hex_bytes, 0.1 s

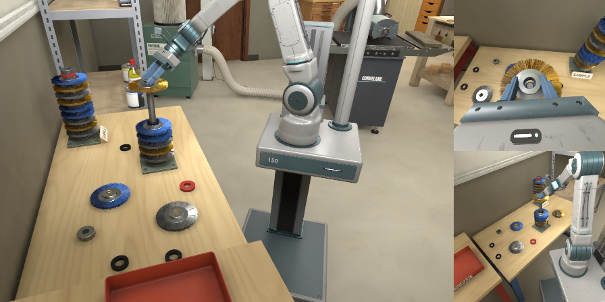R -277 371 1098, -66 64 -39, -51 0 86, 46. Base. Camera 730, 1 52 85, 100 -1 0

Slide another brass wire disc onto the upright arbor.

7AF7F9845800800800ABC800800800
